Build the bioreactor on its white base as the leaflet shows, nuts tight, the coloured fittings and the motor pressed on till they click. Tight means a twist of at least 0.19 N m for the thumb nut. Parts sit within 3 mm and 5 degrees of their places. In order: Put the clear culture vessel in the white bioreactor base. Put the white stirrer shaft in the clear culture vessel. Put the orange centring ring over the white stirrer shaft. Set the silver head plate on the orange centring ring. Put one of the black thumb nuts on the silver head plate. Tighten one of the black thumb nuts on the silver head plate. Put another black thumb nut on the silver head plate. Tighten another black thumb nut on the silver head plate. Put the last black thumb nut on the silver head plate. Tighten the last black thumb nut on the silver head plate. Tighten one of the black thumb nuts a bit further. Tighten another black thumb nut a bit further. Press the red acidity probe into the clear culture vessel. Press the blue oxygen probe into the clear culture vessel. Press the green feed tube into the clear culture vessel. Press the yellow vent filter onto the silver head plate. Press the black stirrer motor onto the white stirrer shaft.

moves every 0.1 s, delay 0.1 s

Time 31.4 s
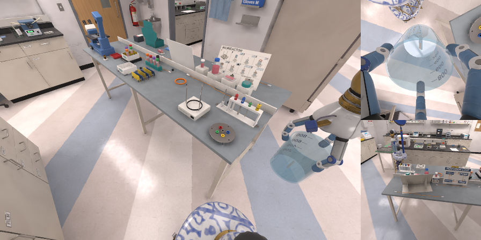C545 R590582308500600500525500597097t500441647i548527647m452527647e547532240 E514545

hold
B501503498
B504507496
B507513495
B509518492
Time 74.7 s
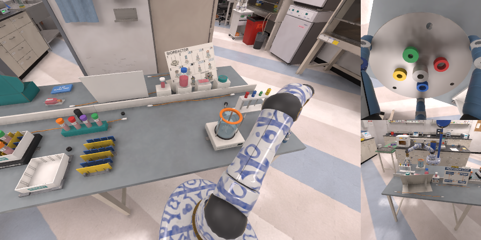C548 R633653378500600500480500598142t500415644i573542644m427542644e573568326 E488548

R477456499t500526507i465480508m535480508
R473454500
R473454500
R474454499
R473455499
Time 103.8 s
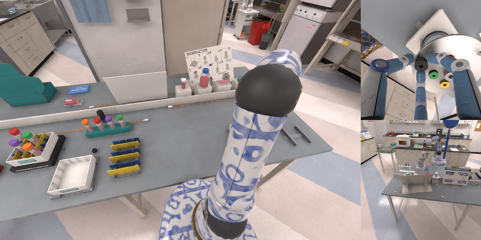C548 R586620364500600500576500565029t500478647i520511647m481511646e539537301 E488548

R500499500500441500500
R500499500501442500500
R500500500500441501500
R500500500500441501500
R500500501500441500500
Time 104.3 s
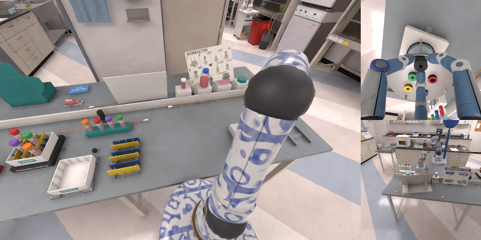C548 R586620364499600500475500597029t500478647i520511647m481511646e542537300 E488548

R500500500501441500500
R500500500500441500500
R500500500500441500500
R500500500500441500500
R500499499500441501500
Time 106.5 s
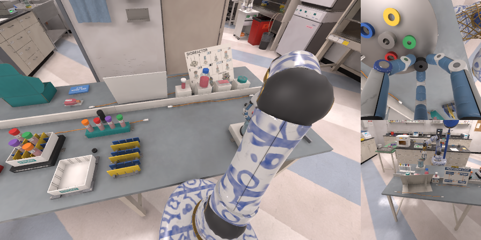C548 R586620364500600500417500445021t500482648i517508647m484510648e545537297 E488548

R500500500500558500500t500507497i491497496m507495496
R500500500500559500500t500511494i485494492m513491492
R500499500499559500500t500514493i482492490m516489490
R499499500499559500500
R499499501500559499500
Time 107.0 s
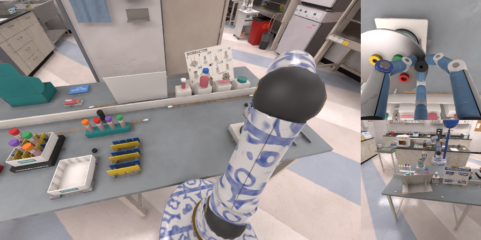C548 R586620364499600499413500549018t500484647i516507646m485509646e543537299 E488548

R500499501500559499500
R500499501500559500500i483493491
R500499501500559500500
R500499501500559500500e492500505
R500499501500559500500
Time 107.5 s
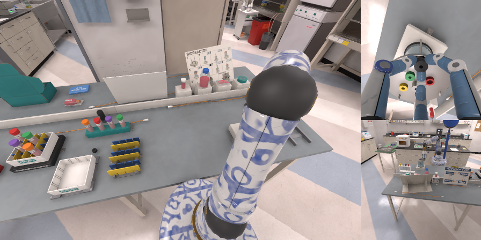C548 R586620364499600500505500600018t500484647i516507646m485509646e540537300 E488548

R500499501500560499500
R501499500500559499500i483494491m515490491
R501499500500559500500
R501499500500559500500
R501499500500559500500
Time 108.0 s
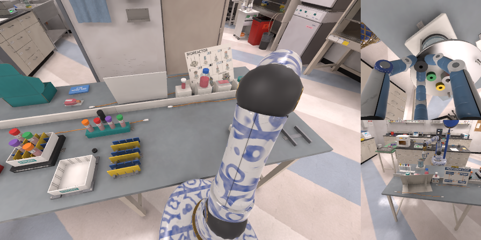C548 R586621364500600500596500529018t500483647i515507646m485509646e537537302 E488548

R501499500500559500500
R501499500499559499500
R501499500499559499500
R501499500500559499500i483495491
R500499499500560500500
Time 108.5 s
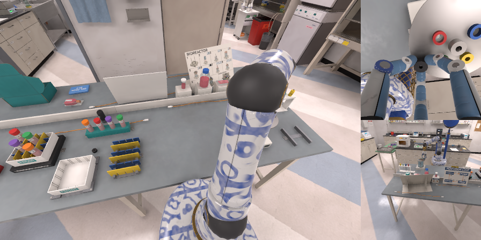C548 R586621364500600500576500435018t500484647i515508646m484509646e534539305 E488548

R500499499500559500500
R500499499500559499500
R500499499500559499500
R500499500499559500500e486508513
R500498500499559500500
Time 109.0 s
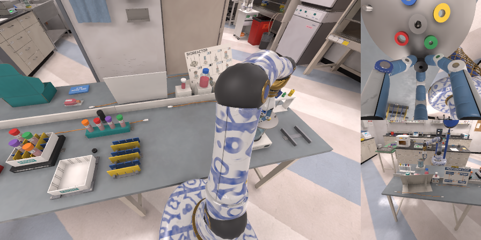C548 R586621364500600500475500403018t500484647i514508646m484509646e528541310 E488548

R500499500500555500500e481513518
R500499500500534500500
R499498500
hold
hold
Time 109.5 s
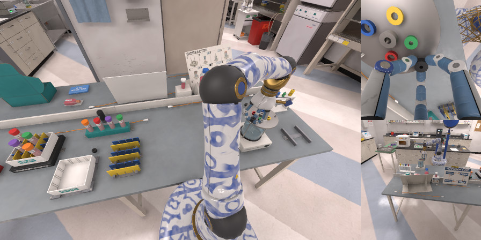C548 R586620364500600500430500429018t500484646i515509646m484509646e523544315 E488548

R499498500500497500500t500506497i491497496m508495496
R499498500500491500500t500501500i499500500m501500500
R499498500500471500500t500499500i501500500m499501500
R499499500500451500500t500499500i501501500m499501500
R500499500500442500500t500498499i501501499m498501499
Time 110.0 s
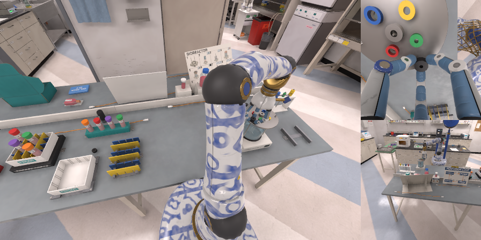C548 R586620364500600499474500403023t500481647i516510647m482510647e526542312 E488548

R500499500500441500500t500498499i502501499m498502499
R500499500501441500500t500497500i503501500m498502500
R500500499501441501500t500498500m499501500
R500500499500441501500t500498500i501500500
R500500500500441500500
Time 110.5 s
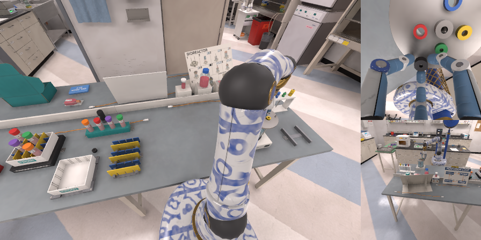C548 R586620364500600500568500427028t500478647i519511646m481512646e532539306 E488548

R500499501500441500500
R499499500500441500500
R500499500500442501500
R500500500500441501500
R500500500501441501500
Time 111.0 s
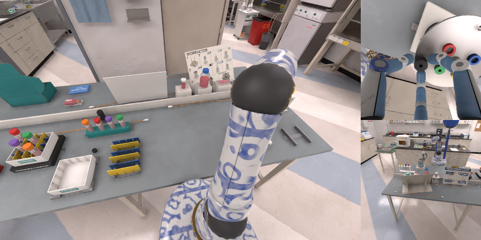C548 R586620364500600500596500528028t500478646i519511646m481512646e537538303 E488548

R500499500501441501500
R500499500500441500500
R500500500500441500500
R499500500500441500500
R500500500500441500500
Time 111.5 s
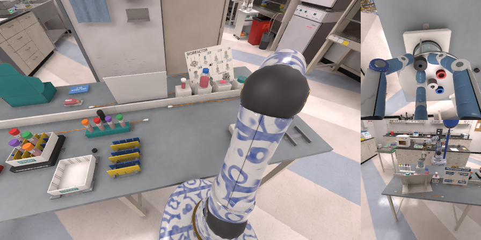C548 R586620364500600500517500599028t500478646i519511646m481512646e540537300 E488548

R500500500500441500500
R500499500500441501500
R500499500500441501500
R500499500500441500500
R499500500500441500500
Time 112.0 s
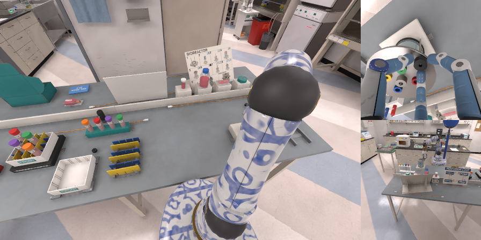C548 R586619364500600500419500559028t500478646i519511646m481512646e543537299 E488548

R499500500500441500500
R500500500500441501500
R500499500500441501500
R500500500501441500500
R500500500501445500500
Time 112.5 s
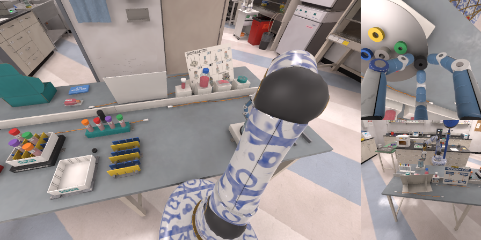C548 R586619364500600500411500454028t500478646i519511646m481512646e545536297 E488548

R500499500500466500500
R500499500500488500500
hold
hold
R500500500500503500500t500503500i499499500m501499500
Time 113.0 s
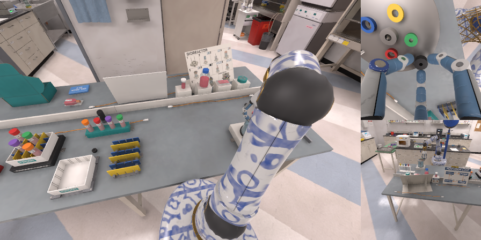C548 R586619364500600500429500429028t500478646i519511646m481512646e545536297 E488548

R500500500500510500500t500505500i497498500m503498500
R500500500500529500500e495500504
R500500500500548500500t500505500i497498500m503498500
R500500500500557500500t500499500i496498501m503498501
R500500499499559500500i500501500m503498500
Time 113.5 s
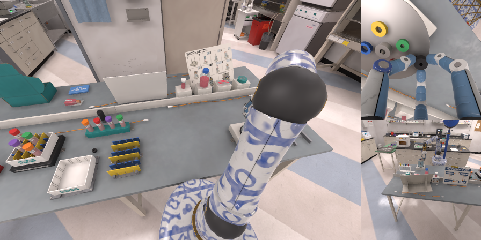C548 R586619364500600500400500495022t500480647i516509647m484509647e543536298 E488548

R500501500499559500500t500503499i498500499m501500500
R500501500500559500500t500510497i493497497m506496497
R500500500500559500500t500514495i486493493m511492493
R499499500499559500500t500515493i484490491m515489491
R499499500499559499500
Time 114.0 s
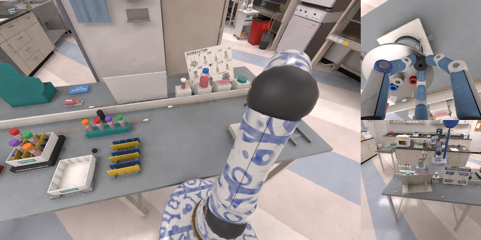C548 R586620364499600500452500587018t500482647i514509646m486509646e541537300 E488548

R499499500500559499500
R499499500500560500500
R499499500500560500500m514489491
R499499500500559500500
R499499500500558500500
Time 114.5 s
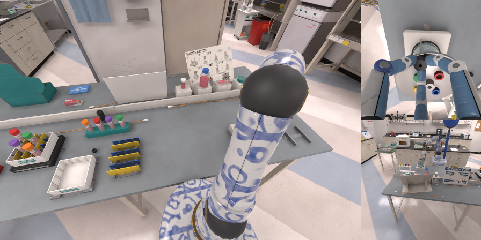C548 R586620364500600500558500582018t500483647i514509646m486509646e539537301 E488548

R499499500500559500500i487489492
R499499500500559500500
R499499500500559500500
R499499500500559499500
R498499500500559499500e489502507
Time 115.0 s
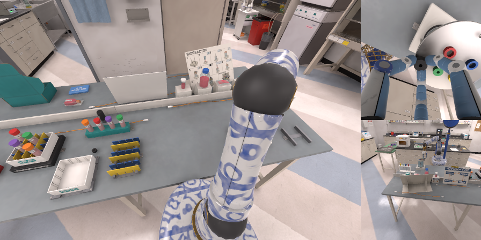C548 R586620364500600500600500496018t500483647i515509646m486510646e536538303 E488548

R498499501500559500500
R499499501500559500500m513487491
R499499501500559500500
R499499501500559500500
R499499501500559500500
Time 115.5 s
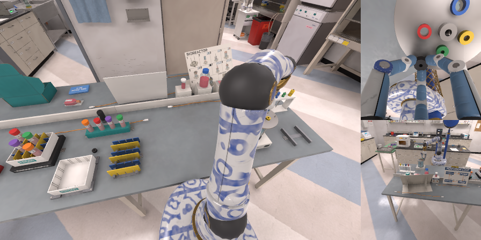C548 R586620364500600500530500405018t500483647i515509646m486510646e530540308 E488548

R499499501499559499500
R499499501499559500500
R500499501500559500500
R500499501500555499500e484512516
R500499501500535499500
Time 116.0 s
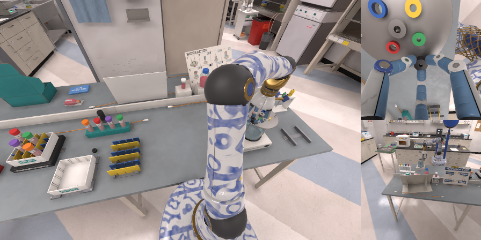C548 R586620364500600500438500422018t500483647i515509646m487509646e523544314 E488548

hold
hold
hold
R500499501500497501500t500507497i493494496m506493496
R500499501500490501500t500499500i499500500m500500501
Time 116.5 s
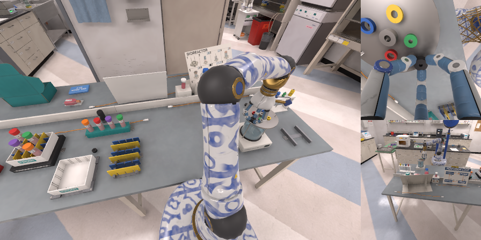C548 R586620364500600500430500428018t500483647i515509646m487509646e522545315 E488548

R500499501500471500500i501500500m499501500
R500499500500451500500t500499500i501500500m499501500
R500500500500442500500t500498499i502500499m498501499
R500500500500441500500t500497499i502500499m498501499
R500499500500440500500t500497500i503500500m498501500
